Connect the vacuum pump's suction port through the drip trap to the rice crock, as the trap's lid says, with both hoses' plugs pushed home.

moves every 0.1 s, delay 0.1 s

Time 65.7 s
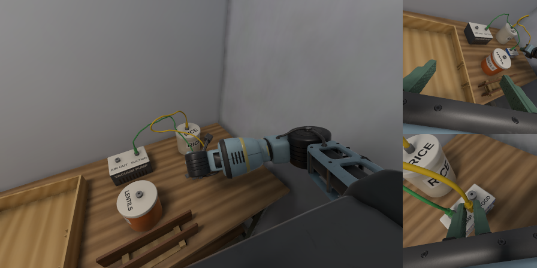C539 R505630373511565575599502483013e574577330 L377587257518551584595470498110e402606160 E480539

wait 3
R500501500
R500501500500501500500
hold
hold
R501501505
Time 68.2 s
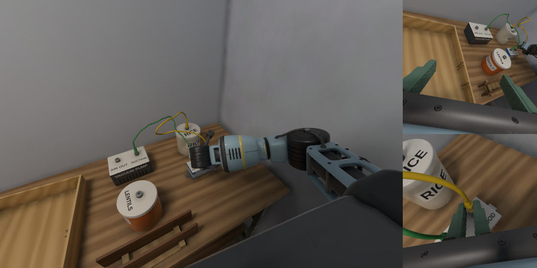C539 R508635385512565575598502483013e573578329 L377587257518551584595470498110e401606160 E480539

R501506500
R501506499499500500500
R501507499
R501509499498500500500
R502510499
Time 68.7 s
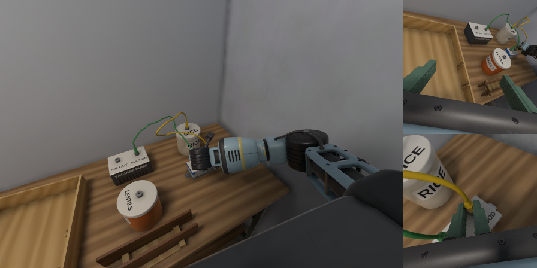C539 R508637385512565575598502483013e573579329 L377587258518551584595470498110e401606161 E480539

R502512498497500499500
R502514498496500499500e499501501
R502516498e499501500 L500500501
R503518497495500500500
R503520497
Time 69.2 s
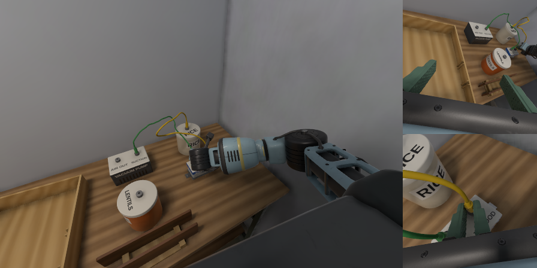C539 R508638386513565575598501483013e572579330 L377587258518551584595470498110e402606161 E480539

R504522497494499500500
R504524497
R500501502500500500500 L500500502500500500500
hold
hold
